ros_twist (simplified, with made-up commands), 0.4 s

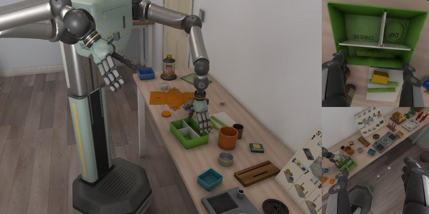R 462 -377 495, 65 20 -73, 24 -97 -5, 126, tips 0 -75 145, 23 74 147, 0 74 147, -23 74 147. L 569 79 73, 0 0 -100, -82 57 0, 126, tips 0 76 145, 23 -74 146, 0 -75 146, -23 -74 147. Base. Camera 1017 -1110 903, -42 75 -51, 87 50 1

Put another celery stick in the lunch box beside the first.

right_twist: {linear: {x: 0.000, y: 0.000, z: 0.000}, angular: {x: 0.00, y: 0.00, z: 0.00}}
right_gripper: {position: 0.126}
right_thumb: {thumb_x: 0.000, thumb_y: 0.000, thumb_z: 0.000}
right_index: {index_x: 0.000, index_y: 0.000, index_z: 0.000}
right_middle: {middle_x: 0.000, middle_y: 0.000, middle_z: 0.000}
right_ring: {ring_x: 0.000, ring_y: 0.000, ring_z: 0.000}
left_twist: {linear: {x: 0.032, y: 0.080, z: 0.181}, angular: {x: 0.00, y: 0.01, z: 0.04}}
left_gripper: {position: 0.126}
left_thumb: {thumb_x: 0.000, thumb_y: 0.000, thumb_z: 0.000}
left_index: {index_x: 0.000, index_y: 0.000, index_z: 0.000}
left_middle: {middle_x: 0.000, middle_y: 0.000, middle_z: 0.000}
left_ring: {ring_x: 0.000, ring_y: 0.000, ring_z: 0.000}
cmd_vel: {linear: {x: 0.000, y: 0.000}, angular: {z: 0.000}}
